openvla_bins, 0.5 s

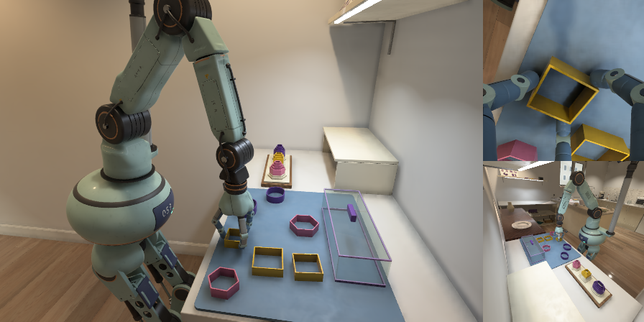R -13 214 778, 1 92 38, 98 6 -17, 63, tips 0 -38 146, 35 20 146, -35 20 146. Base. Camera 525, -2 -92 -38

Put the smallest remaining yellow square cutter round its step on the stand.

128 111 123 128 128 128 81 128 132 127 123 125 126 133 125 126 128 128 128
